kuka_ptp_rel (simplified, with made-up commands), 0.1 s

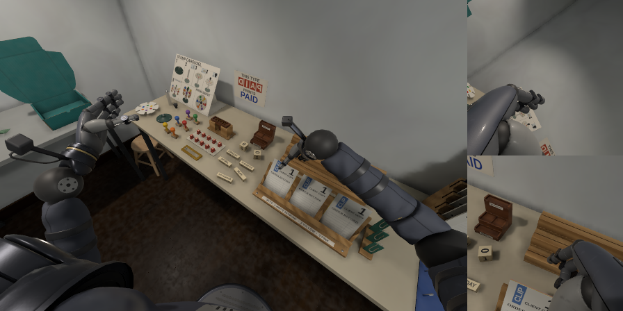R joints 55 26 -60 102 30 -86 91, 593 -55 205, 8 36 -93, 91 -40 -8, 70, tips 15 -12 123, 15 102 125, 6 43 74, -10 41 66, -22 39 59. L joints -10 13 47 139 58 -41 68, 431 405 438, 83 -53 16, -51 -85 -13, 96, tips 15 12 123, 21 -106 124, 4 -106 125, -13 -107 122, -28 -104 102. Torso joints 772. Camera 126 22 682, 65 19 -74, 28 -96 0

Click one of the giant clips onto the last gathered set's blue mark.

R: PTP_REL {A1 -0.27, A2 0.77, A3 0.25, A4 0.63, A5 0.22, A6 0.10, A7 -0.15}
R: GRIP(68.8)
R: SET_thumb({thumb_x 0.1, thumb_y 1.2, thumb_z 0.7})
R: SET_index({index_x 0.1, index_y -3.9, index_z 0.8})
